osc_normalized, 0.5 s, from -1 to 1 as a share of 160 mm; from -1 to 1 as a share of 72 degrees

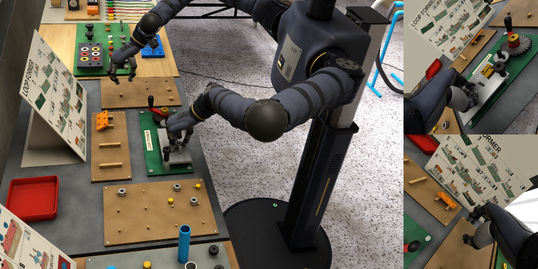R 622 -237 112, 0 0 -100, 99 16 0, 32, tips 15 24 124, 24 70 125, 7 71 125, -10 40 66, -21 39 60. L 473 73 53, 0 0 -100, -95 32 0, 9, tips 16 -29 125, 15 -61 126, 7 -45 62, -10 -43 56, -22 -42 51. Base. Camera 685 1108 890, -21 -77 -60, -97 21 8

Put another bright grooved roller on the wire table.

[0.000, 0.000, 0.000, 0.000, 0.000, 0.000, 0.33, 0.000, 0.000, 0.000, 0.000, 0.000, 0.000, 0.000, 0.000, 0.000, 0.000, 0.000, 0.000, 0.000, 0.000, 0.000, 0.000, 0.000, 0.000, 0.000, 0.000, 0.000, 0.61, -0.002, 0.049, 0.008, -0.001, -0.086, 0.000, 0.000, 0.007, 0.031, 0.001, 0.014, 0.027, -0.002, 0.013, 0.025, 0.000, 0.000, 0.000]
